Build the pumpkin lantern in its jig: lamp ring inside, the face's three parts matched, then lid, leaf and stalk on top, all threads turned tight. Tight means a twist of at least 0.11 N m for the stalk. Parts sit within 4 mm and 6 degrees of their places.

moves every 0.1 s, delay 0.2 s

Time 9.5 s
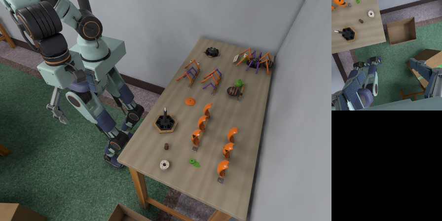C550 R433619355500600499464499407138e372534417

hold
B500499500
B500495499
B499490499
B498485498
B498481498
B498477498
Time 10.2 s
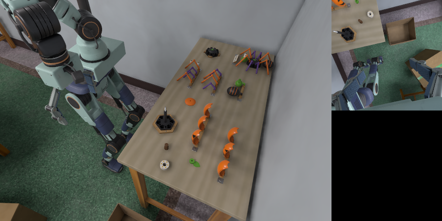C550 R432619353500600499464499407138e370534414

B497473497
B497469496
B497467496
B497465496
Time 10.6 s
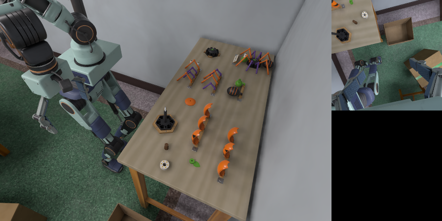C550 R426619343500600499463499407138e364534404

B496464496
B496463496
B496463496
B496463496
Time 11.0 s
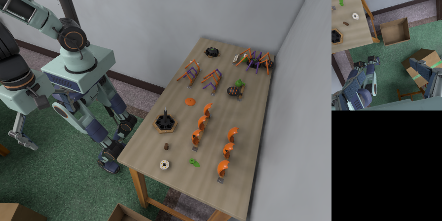C550 R417619329500600499462499408138e357534391

B496464496
B497466496
B497468496
B497472496
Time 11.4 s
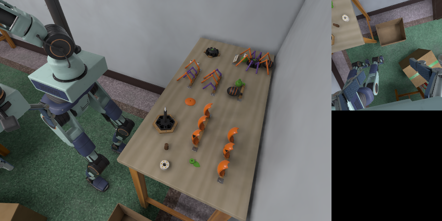C550 R408619315500600499461499408138e348534377

B497475497
B498479498
B499483498
B499488499
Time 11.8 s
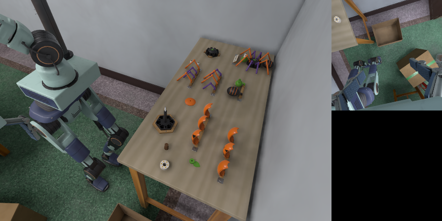C550 R401619304500600499460499408138e342534368

B499492499
hold
hold
hold
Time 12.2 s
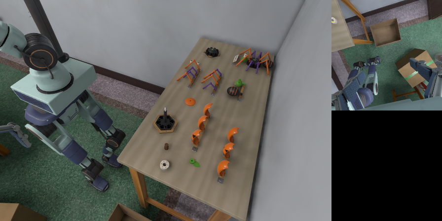C550 R398619299500600499460499409138e340534364

hold
hold
R500501500
R500505500e500505500
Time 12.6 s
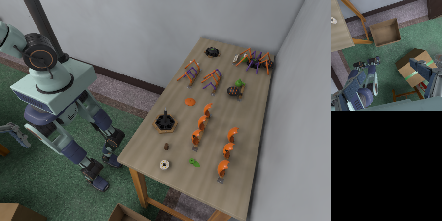C550 R399619300500600499460499409138e341534365

R500513500e500514500
R500520500e500520500
R500524500e500522499
R500522500e500521500
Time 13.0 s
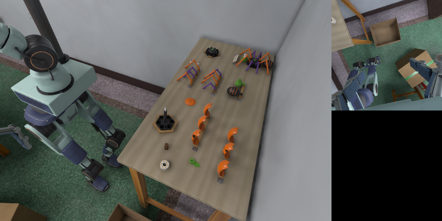C550 R399623300500600499460499409138e341539364

R500517500e500520501
R500508500e500511501
Re500503500
hold
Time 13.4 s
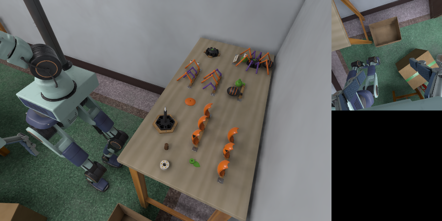C550 R399632300500600499460499409138e340547364

hold
R512505504500500500460
R526510509500500500460
R542516513500500500460
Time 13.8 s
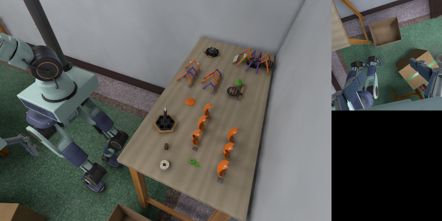C550 R399632300500600499459499409138e341546364

R552520517500500500460
R558522519500500500460
R559523519500500500461
R559523519
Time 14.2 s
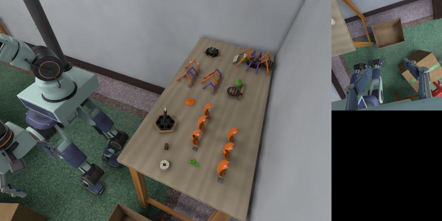C550 R418639306499600499459499409093e353545356

R559523519
R559522520
R560522519
R559522519
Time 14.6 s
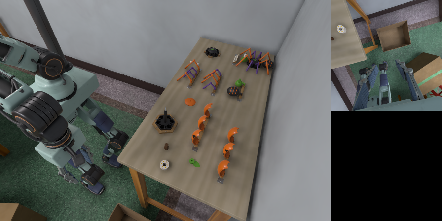C550 R443649315499600499459499409062e371548345

R558523519
R559523519
R559523519
R558524519
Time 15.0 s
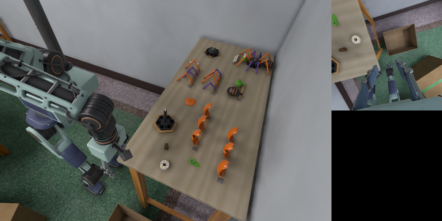C550 R469659324499600500459499409062e393556337

R556525518500500499500
R550524516
R540522512
R525519508
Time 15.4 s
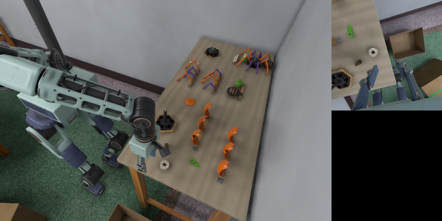C550 R494670333499600500459500409062e415567335

R511516503
R503510500
R501506500
R500504500
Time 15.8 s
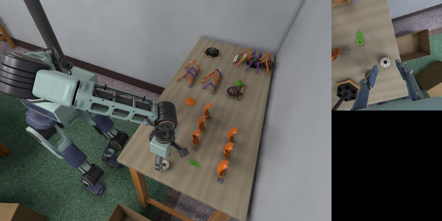C550 R503678336500600500459500409062e423573335

hold
hold
hold
hold
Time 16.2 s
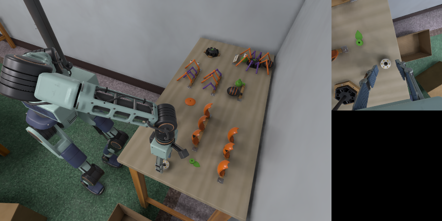C550 R503679336500600500459500409062e423573334

R501509501
R502517502500499500500
R502516501
R501509501
R500505500
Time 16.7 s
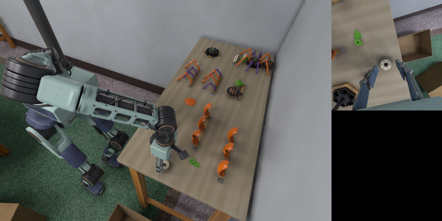C550 R504684337500600500460500408062e424576334

R500504500
hold
hold
R500500500499500500460
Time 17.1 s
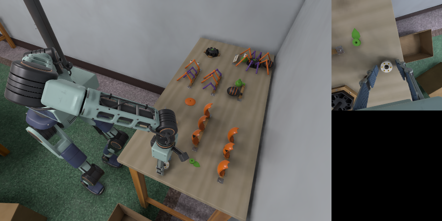C550 R504686337500600500460500408062e425577334

R500500500499500500460
R500500500500500500460
hold
hold
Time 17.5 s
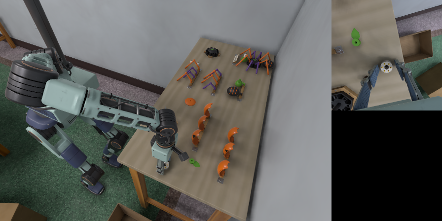C550 R504686337500600499460499408044e425577334

hold
hold
hold
R500490505
R500479512
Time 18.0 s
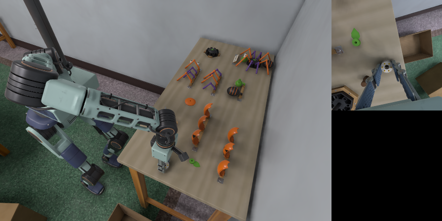C550 R504686337500600499460500408036e425577334

R500468527
R501462541
R501459551
R500460554
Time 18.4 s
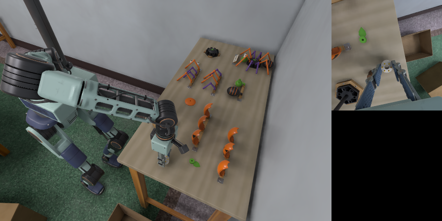C550 R504676345501600499460500408036e423568338

R500461555501501501500
R500462557
R500467556
R501473553
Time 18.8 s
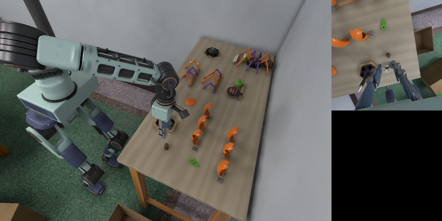C550 R503658369501600499459499409036e424556349

R501487540
R500499526
R500505513
R500505505
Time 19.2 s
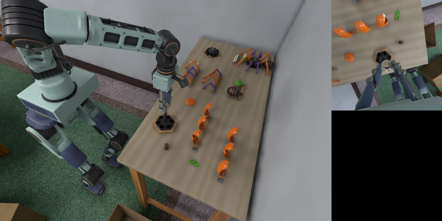C550 R503649389500600499459499409036e427552356

R500504501
hold
hold
hold
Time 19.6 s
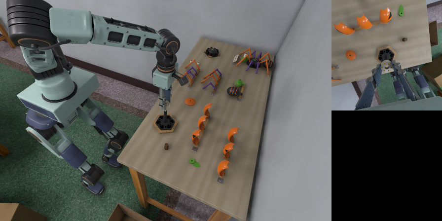C550 R503651391500600500459500409036e427553356

hold
R501510501
R501519503
R501520502e507504502
R500516500e505503502
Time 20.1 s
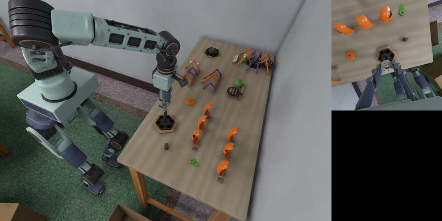C550 R503655392500600500459500409036e429554356

R500510500e503503500
R500508500e502503499
R500507500e502502499
R499507500e502502499
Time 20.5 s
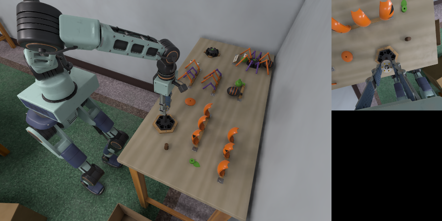C550 R503661392500600500459500409036e431555356

Re501501499
R500501500
hold
hold
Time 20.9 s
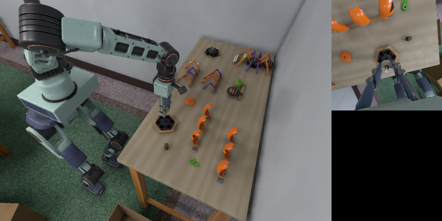C550 R503663392500600500459500409036e432556356

R500512500
R500525500
R500533500e512517494
R500534500e512523488
R500528500e510521488
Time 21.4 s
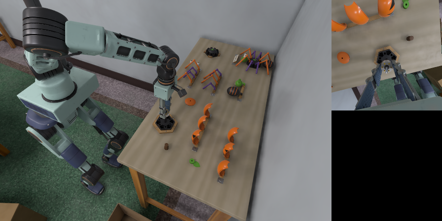C550 R503670392500600500459500409036e435560354

R500520500e506517490
R499511500e503513492
R499505500e501509493
Re500505496
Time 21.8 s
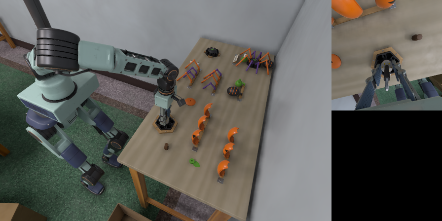C550 R503681392500600500459500409036e438569350

R500501500
hold
hold
R500501500500500500518
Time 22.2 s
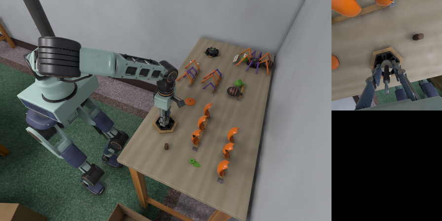C550 R503681392500600500459500409036e439570349

hold
hold
hold
hold
hold
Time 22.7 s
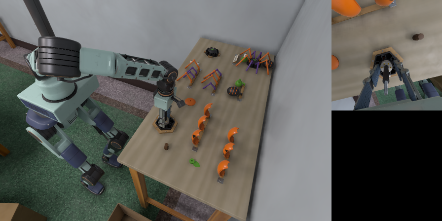C550 R503681392500600500459500409054e439570349

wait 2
R500489500
R500478500
R501472500
R501472500
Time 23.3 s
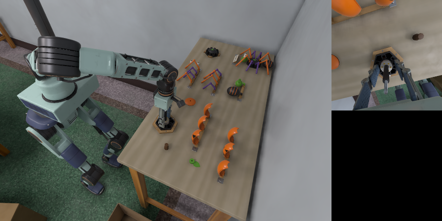C550 R503678392500600500459500409054e437567349

R501472499
R502474500499500499508
R512478498498500497500
R524484496498500495500
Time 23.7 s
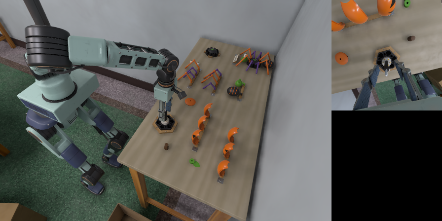C550 R503666392501600500459500409054e433562351

R541489493496500491500
R555491491493500486500
R559495491493500485500
R556499491494500486500
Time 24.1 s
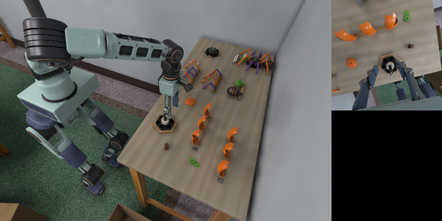C550 R516659390511599495459500409062e436561355

R542504492495500489500
R526507495497500492500
R512506498498500496500
R505506499499500498500
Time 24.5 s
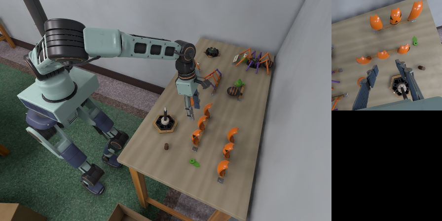C550 R537659387528595487459500409062e443565359

hold
R500502499e500505494
hold
hold
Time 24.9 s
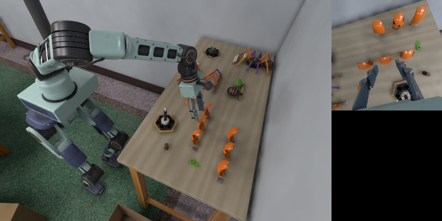C550 R539661386531594486459500409062e444566358

hold
hold
hold
R504508500
R507516500499499499500
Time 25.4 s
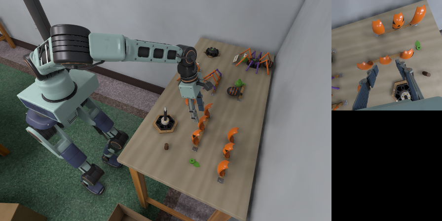C550 R539661386531594486459500409062e444567357

R506517499
R504512499e505513495
R503507499e503513493
R502505499e501509494
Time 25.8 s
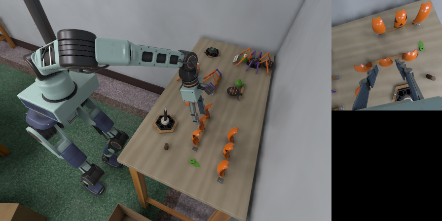C550 R542667386532594486460500408062e447571357

Re500505496
hold
hold
R500500500500500500482
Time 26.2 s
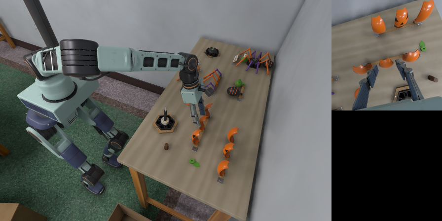C550 R542668386532594486460500409062e447574355

hold
hold
hold
hold
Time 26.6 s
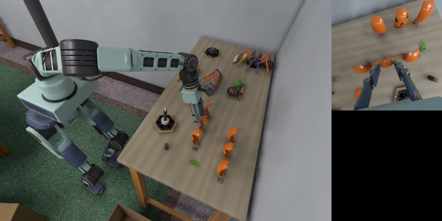C550 R542668386532594486460500409048e447574355

R500500500500500500494
hold
hold
R499490500
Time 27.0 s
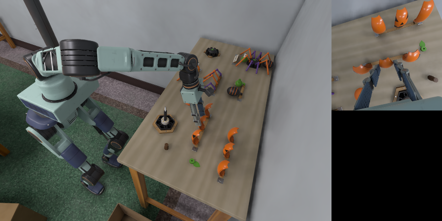C550 R542668386532594486460500409047e447574355

R497479500
R486473501
R474472502
R460469503
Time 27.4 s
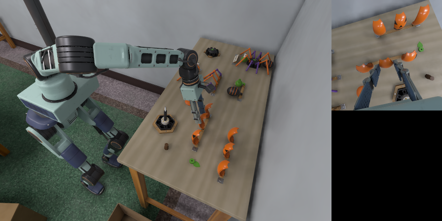C550 R540661386532594486460500408047e444570355

R450465504
R444465505501501501500
R443467505
R445471505
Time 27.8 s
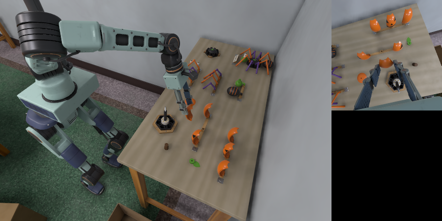C550 R519647387533593486459500409047e426554353

R449474504
R460482503500500501500e462486501
R473491502
R486497502
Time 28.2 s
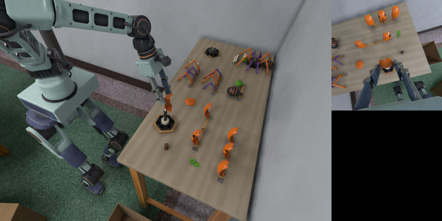C550 R498636389533593486459500409047e404543354

R492499502
hold
R499500500
hold
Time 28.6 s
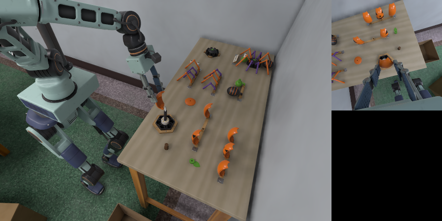C550 R493635389532594486459500409047e401542354

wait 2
R501496498500501500500
R501490497500502500500
R502482495500503500500e494494506
R503475494500504500500e492491511
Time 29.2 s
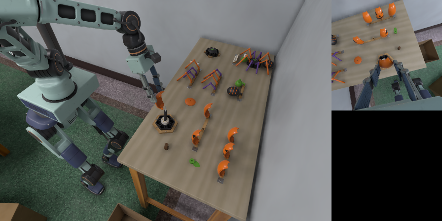C550 R494634389532594486458500409047e400542354

R504470494500505500500e491489516
R503469494500505500500e490487520
R503469496500505500500e490485524
R502471497499505500500e491484528
